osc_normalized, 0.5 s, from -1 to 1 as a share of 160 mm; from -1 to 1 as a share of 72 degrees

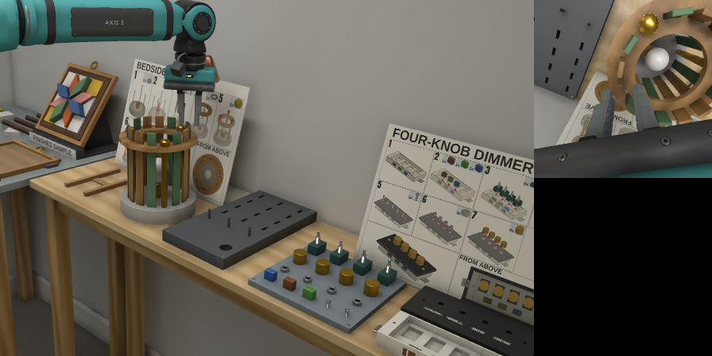R 697 -271 229, 0 -1 -100, -50 87 0, 24. Camera -410 -1043 619, 83 42 -36, 47 -88 7

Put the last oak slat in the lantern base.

[-0.055, 0.331, 0.518, 0.002, 0.001, -0.241, 0.57]
